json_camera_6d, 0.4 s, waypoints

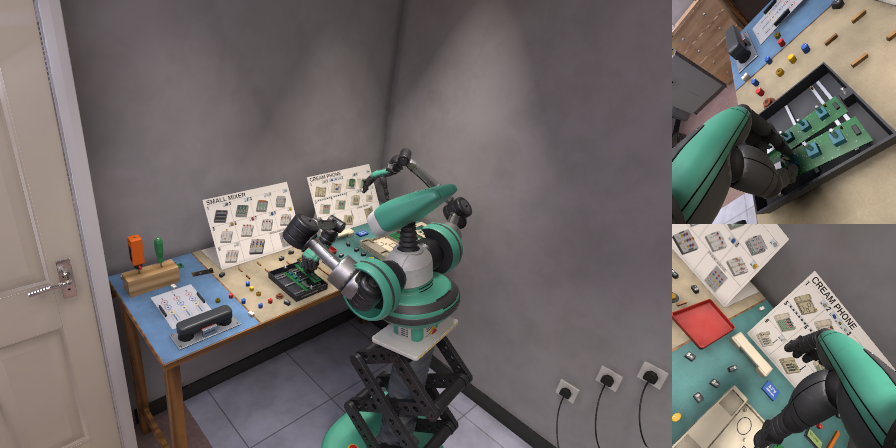R 177 -134 2006, -8 89 46, -84 -30 45, 96, tips 15 -12 123, 21 106 124, 4 106 125, -13 107 122, -28 104 102. L -106 192 1837, -8 89 46, 77 -24 59, 2, tips 15 -35 124, 17 -58 125, 7 -45 62, -10 -43 56, -22 -41 51. Base. Camera 1065, 8 -89 -45
{"right": {"position": [0.177, -0.134, 2.006], "rotation": [-0.540, 0.347, -0.767, -0.838, -0.304, 0.453], "gripper": 0.096, "thumb": [0.015, -0.012, 0.123], "index": [0.021, 0.106, 0.124], "middle": [0.004, 0.106, 0.125], "ring": [-0.013, 0.107, 0.122], "little": [-0.028, 0.104, 0.102]}, "left": {"position": [-0.106, 0.192, 1.837], "rotation": [-0.631, -0.397, 0.666, 0.772, -0.238, 0.590], "gripper": 0.002, "thumb": [0.015, -0.035, 0.124], "index": [0.017, -0.058, 0.125], "middle": [0.007, -0.045, 0.062], "ring": [-0.010, -0.043, 0.056], "little": [-0.022, -0.041, 0.051]}, "base": [0.000, 0.000, 0.000]}

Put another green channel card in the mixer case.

{"right": {"position": [0.178, -0.134, 2.006], "rotation": [-0.540, 0.347, -0.767, -0.838, -0.304, 0.453], "gripper": 0.096, "thumb": [0.015, -0.012, 0.123], "index": [0.021, 0.106, 0.124], "middle": [0.004, 0.106, 0.125], "ring": [-0.013, 0.107, 0.122], "little": [-0.028, 0.104, 0.102]}, "left": {"position": [-0.107, 0.197, 1.839], "rotation": [-0.638, -0.395, 0.661, 0.766, -0.241, 0.596], "gripper": 0.000, "thumb": [0.017, -0.050, 0.118], "index": [0.019, -0.043, 0.119], "middle": [0.007, -0.045, 0.062], "ring": [-0.010, -0.043, 0.056], "little": [-0.021, -0.041, 0.052]}, "base": [0.000, 0.000, 0.000]}
